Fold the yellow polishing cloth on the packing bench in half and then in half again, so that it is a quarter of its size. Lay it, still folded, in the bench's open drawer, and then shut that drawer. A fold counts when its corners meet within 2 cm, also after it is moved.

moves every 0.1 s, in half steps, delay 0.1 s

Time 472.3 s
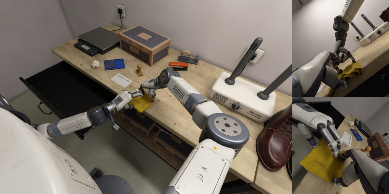C550 R507650375500600500425500566068t515505624i521588626m504588625r491533567l480535561e552584286 L492647363558564550451577458060t515493625i523417626m507418625r490460566l478461559e373651312

L498504498t500497500i500504500m500505500
L498504498t500497500i500505500m500505500
L498504500t500496500i500505500m500505500
L498504500i500505500m500505500
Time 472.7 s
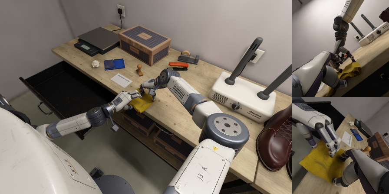C550 R507650375500600500425500566068t515505624i521588626m504588625r491533567l480535561e552584286 L492647363558564550451577458051t515489625i523422626m507424625r490460566l478461559e372651310

L498504500t500496500i500506500m500505500
L498504500t500495500i500506500m500505500
L498504498t500495500i500506500m500505500
L496506497t500494500i500506500m500505500
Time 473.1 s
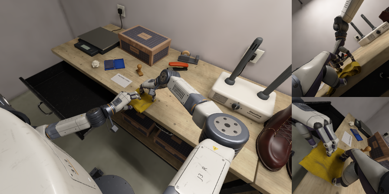C550 R507650375500600500425500566068t515505624i521588626m504588625r491533567l480535561e552584286 L491648362558564550451577458039t515484625i523430626m507431625r490460566l478461559e372651310

L496506499t500494500i500506500m500505500
L498506500t500494500i500506500m500505500
L498506500t500494500i500506500m500505500
L498506498t500493500i500506500m500505500
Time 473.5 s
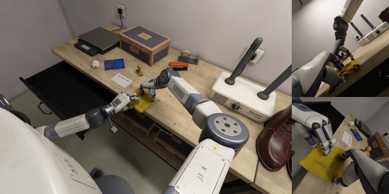C550 R507650375500600500425500566068t515505624i521588626m504588625r491533567l480535561e552584286 L490649361558564550451577458025t515477625i523437626m507437625r490460566l478461559e371651308

L498506500t500493500i500506500m500505500
L498506500t500493500i500507500m500506500
L496506499t500493500i500507500m500506500
L496506497t500493499i500507499m500506499
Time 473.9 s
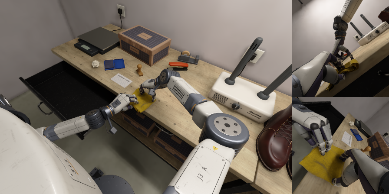C550 R507650375500600500425500566068t515505624i521588626m504588625r491533567l480535561e552584286 L490650361558564550451577458009t515469625i523445626m507444626r490460566l478461559e370651307

L498506498t500493499i500507498m500506499
L498506498t500494500m500505500e496498501
L498506500m500505500e493498503
L498506500t500493499e496498497
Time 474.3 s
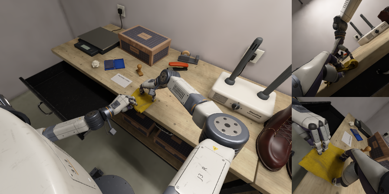C550 R507650375500600500425500566068t515505624i521588626m504588625r491533567l480535561e552584286 L489651360558564550451577458000t515464625i524450625m507449626r490460566l478461559e370651305

L498506500m499504498e497500493
L498506500t501488496i498505498m498506497r500500498l501500499e497500493
Lt501484495i497507498m498508496r500500497l501500497e499500496
Lr500500497
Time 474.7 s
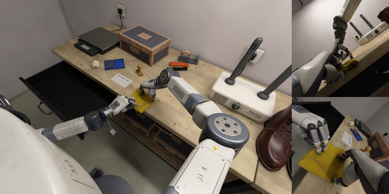C550 R507650375500600500425500566068t515505625i521588626m504588625r491533567l480535561e552584286 L488651360558564550451577458000t515463625i524450626m506449627r490460565l479461559e369651305

Lr500500497l501500497
Lr500500497
Lr500500497l500500498
Lr500500497l500500498
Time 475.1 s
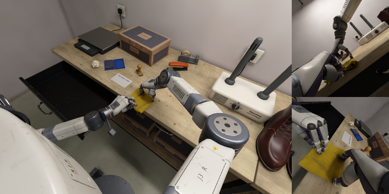C550 R507650375500600500425500566068t515505625i521588626m504588625r491533567l480535561e552584286 L488651360558564550451577458000t514463625i523450626m506449627r490460561l479461555e369650304

Ll500500498
R504498501 Lr500499497l500499498
R504482501498504500500
R511460496500506500500 Ll500499499
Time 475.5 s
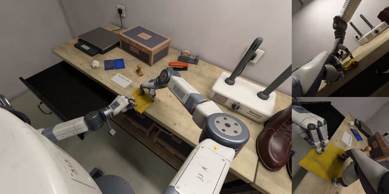C550 R508650375500600500425500566067t515506625i521588626m504588625r491533567l480535561e552584286 L489651360558564550451577458000t514463625i523450626m506449627r491459558l479460552e369650304

R523442484500508498500 L500504500r499499499l500499499
R538442468500510500500e539450462
R553456455500512500500 Lr499499499l500499499
R550474458500510500500 L502502500498500502500r500498499
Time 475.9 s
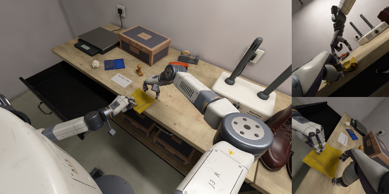C550 R513639370500600500430500571067t515506625i521588626m504588625r491533567l480535561e557576281 L488651360558564550451577458000t514463625i523450626m506449627r490459557l478459551e369651305

R529490477
R507498495 L500502502
hold
hold
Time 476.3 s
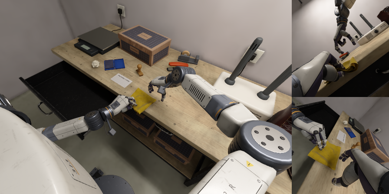C550 R519637366500600500432500573067t515506625i521588626m504588625r491533567l480535561e563573274 L489651360558565550451576458000t514463625i523450626m506450627r490457556l478458551e369650306

hold
R527488476500504500500 L504486501495500505500
R551478454500508502500 L505474505490498512500
R563474444500510502500 L507466507485498518500m500508496
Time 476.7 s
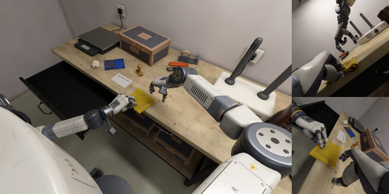C550 R522635363500600500433500575067t515506625i521588626m504588625r491533567l480535561e564573272 L489650360556567548449574456000t514463625i523450626m506450627r490457556l478458551e369650308

R559482445500510500500 L509464508482498521500
R546486459500508500500 L510462510480498521500
R531490473500506500500e515486464 L510464512480498521500i499507497
R517496487e507488481 L512466514480498523500
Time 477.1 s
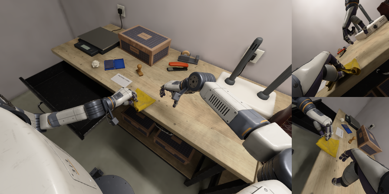C550 R533631353500600500438500579067t515506625i521588626m504588625r491533567l480535561e571571259 L490643362545580539440559446000t514463625i523450625m507450627r490457556l478458551e374647325

Re501492494 L512466514480498523500e565484567
L515466517480498521500
L515470519480498521500
L518468522480498523500
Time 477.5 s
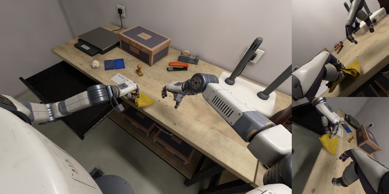C550 R534631352500600500439500579067t515506625i521588626m504588625r491533567l480535561e572569257 L492636365531591527433541438000t515463625i525451625m507450627r490457556l478458551e387644338

L518472522480498523500
L518472524480498521500
L518476524480498521500
R500500500 L520476526480498521500
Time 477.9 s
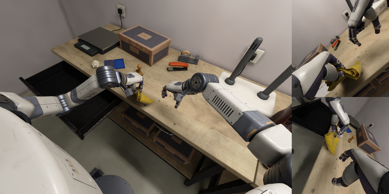C550 R534631352500600500439500579067t515506625i521588626m504588625r491533567l480535561e572569257 L495631369515598514429520432000t515463625i525451625m507450627r490457556l478458551e402639348

L522476526482498521500
L520478524485498518500
L517480519490498512500
L510488512
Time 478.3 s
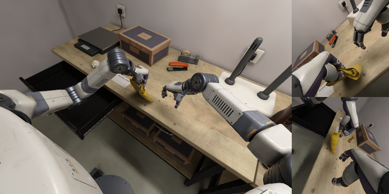C550 R534631352500600500439500579067t515506625i521588626m504588625r491533567l480535561e572569257 L499626373501600501429502430000t515463625i525451625m507450627r490457556l478458551e416632355

hold
L500500500500500500500
hold
hold
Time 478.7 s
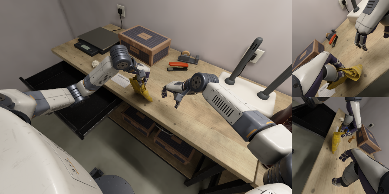C550 R534631352500600500439500579067t515506625i521588626m504588625r491533567l480535561e572569257 L500625374500600500429500430000t515463625i525451625m507450627r490457556l478458551e419630356

hold
hold
hold
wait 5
L498486500
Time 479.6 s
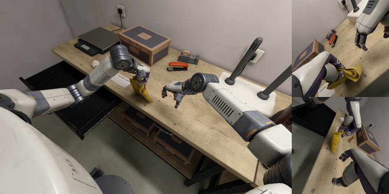C550 R534631352500600500439500579067t515506625i521588626m504588625r491533567l480535561e572569257 L500625374500600500429500430000t515463625i525451625m507450627r490457556l478458551e419630356

L496470499500502500500
L495466495500510500500
L492470490500518500500
L486478487500524500500
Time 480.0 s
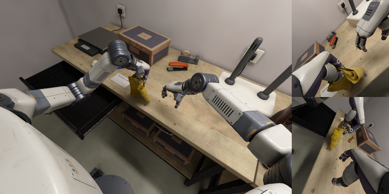C550 R534631352500600500439500579067t515506625i521588626m504588625r491533567l480535561e572569257 L499620374500600500426500433000t515463625i525451625m507450627r490457556l478458551e420628357

L484482485498526500500e477486516
L484490485498522500500e470482519
L486492487500518500500e473486515
Le484492507
